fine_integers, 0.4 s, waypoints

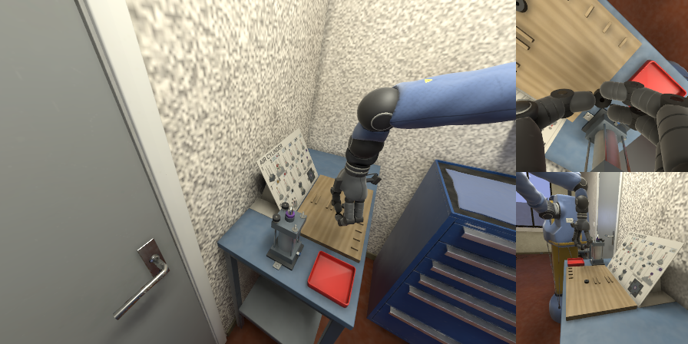R 623 -169 154, 1 0 -100, -97 -26 -1, 9, tips 0 -20 159, 15 7 160, -15 18 160. Base. Camera 144 11 618, 81 17 -56, 20 -98 -1
62332,-16850,15372,-24855,19115,-194,934,0,-1954,15922,1517,694,15999,-1517,1766,16033,0,0,0

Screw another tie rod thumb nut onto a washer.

57817,-9992,20195,-19435,24647,-92,0,0,-1108,15418,1517,107,15688,-1517,969,15637,-6,1,0
